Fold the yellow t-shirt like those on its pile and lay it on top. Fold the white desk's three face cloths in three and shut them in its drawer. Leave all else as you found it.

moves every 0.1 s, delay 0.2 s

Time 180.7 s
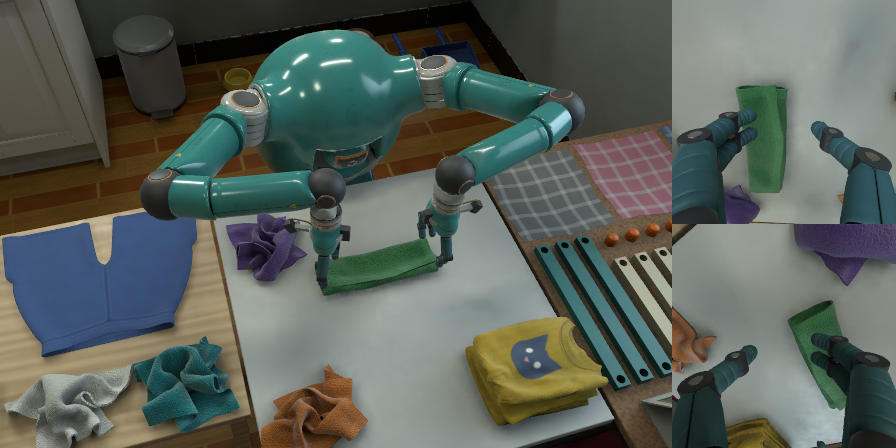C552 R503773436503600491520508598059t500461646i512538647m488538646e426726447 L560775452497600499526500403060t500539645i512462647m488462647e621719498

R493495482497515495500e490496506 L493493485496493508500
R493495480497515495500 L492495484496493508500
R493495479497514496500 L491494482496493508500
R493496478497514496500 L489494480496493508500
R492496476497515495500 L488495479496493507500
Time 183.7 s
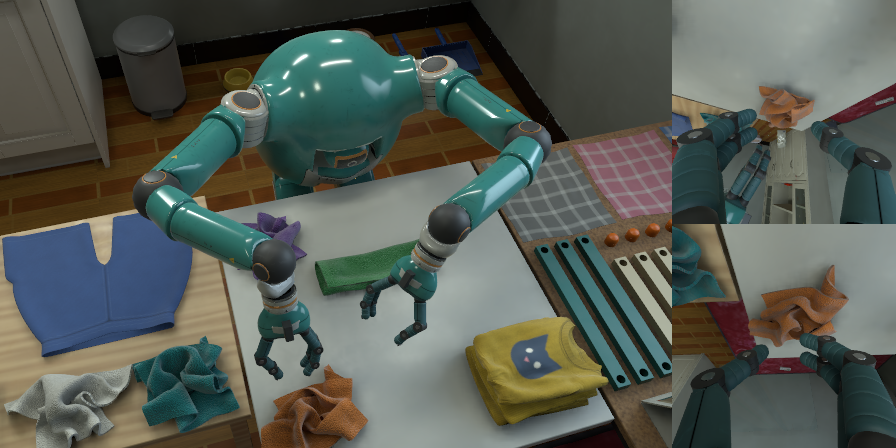C552 R487769380510593464595501530031t500476646i512524647m488524647e424729447 L532766401458581459569500428060t500539645i512462647m488462647e603727482

R494518505505496502500t500508498i500494499m500494499
R496519504505496502500t500500501i500499500m500500501
R497518503505496503500t500503499i500497499m500498500
R497518502505496503500t500497501i500501501m500500501
R498519501505495502500
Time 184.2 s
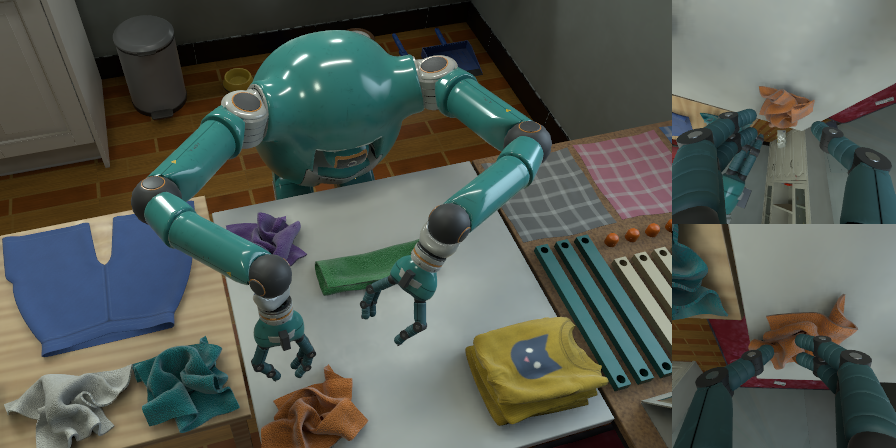C552 R484780383507596474592503538024t500479645i512520646m488522646e423733447 L532766401458581459569500428060t500539645i512462647m488462647e603727482

R499520500505495501500t500498501
R500520499505495500500e505506497
R500518498504496500500e505504497
R499517499504496501500
R499515499503497501500
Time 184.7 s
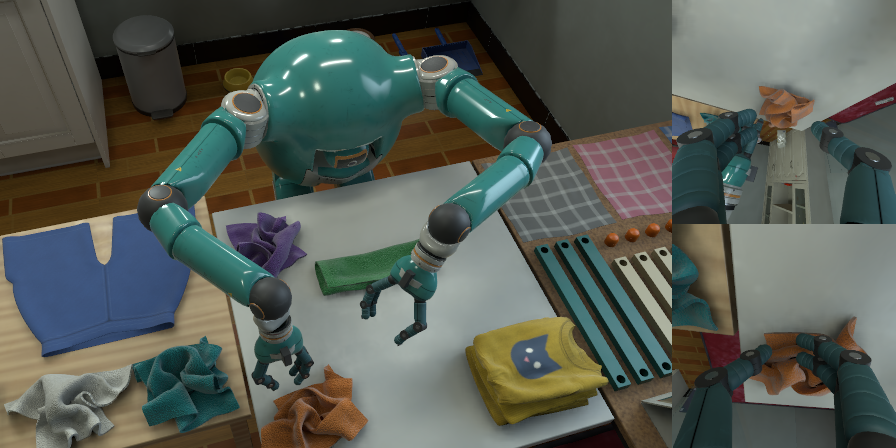C552 R483791383507598484589501546026t500478646i512521647m488521647e425736445 L532765401458581459570500428060t500539645i512462647m488462647e603727482

R500511499502498500500
R500506499501498500500
R500502500501499500500
hold
hold
